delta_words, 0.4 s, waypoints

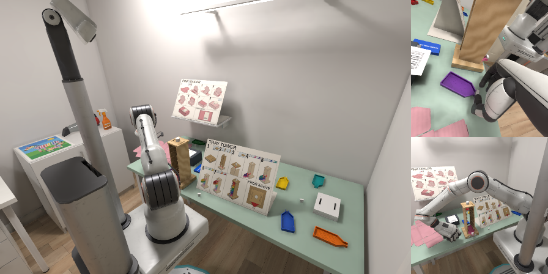R -322 736 1068, 12 99 6, 45 0 -89, 12, tips 24 42 155, 24 91 157, 9 61 101, -14 57 93, -31 56 82. Base. Camera 1561, -2 42 91, 100 5 0

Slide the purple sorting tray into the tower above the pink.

R down 20 tipaway 1 tipright 2 open 1t500500501i500500500m500501504r500500501l501500503 B500500500
